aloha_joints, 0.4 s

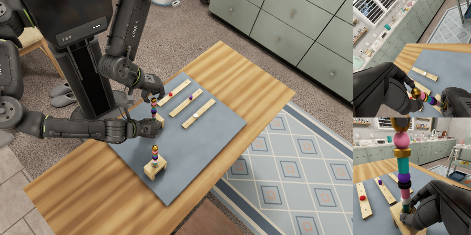R joints 71 28 -91 84 110 -33 8, 507 52 86, -42 49 -76, 75 66 2, 8, tips 17 23 104, 14 50 105, 5 38 52, -8 36 47, -18 35 43. L joints 132 -5 -137 91 118 -81 142, 501 55 230, 0 0 -100, -28 -96 0, 14, tips 13 -20 104, 13 -58 105, 5 -37 62, -8 -34 55, -18 -32 50. Torso joints 752. Base. Camera 873 -192 892, -36 35 -87, 61 79 7
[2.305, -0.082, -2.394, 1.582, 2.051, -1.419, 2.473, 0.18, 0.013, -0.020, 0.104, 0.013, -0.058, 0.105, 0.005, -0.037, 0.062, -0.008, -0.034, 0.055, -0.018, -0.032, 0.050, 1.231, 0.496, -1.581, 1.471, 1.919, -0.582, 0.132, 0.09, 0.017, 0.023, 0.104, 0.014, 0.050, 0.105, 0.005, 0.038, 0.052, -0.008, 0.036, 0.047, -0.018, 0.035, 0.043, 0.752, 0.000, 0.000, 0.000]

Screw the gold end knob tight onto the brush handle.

[2.308, -0.078, -2.390, 1.595, 2.033, -1.407, 2.456, 0.08, 0.013, -0.026, 0.104, 0.013, -0.050, 0.106, 0.005, -0.037, 0.062, -0.008, -0.034, 0.055, -0.018, -0.032, 0.049, 1.223, 0.490, -1.587, 1.462, 1.916, -0.582, 0.127, 0.00, 0.014, 0.038, 0.100, 0.016, 0.037, 0.100, 0.005, 0.038, 0.052, -0.008, 0.036, 0.047, -0.017, 0.034, 0.044, 0.751, 0.000, 0.000, 0.000]
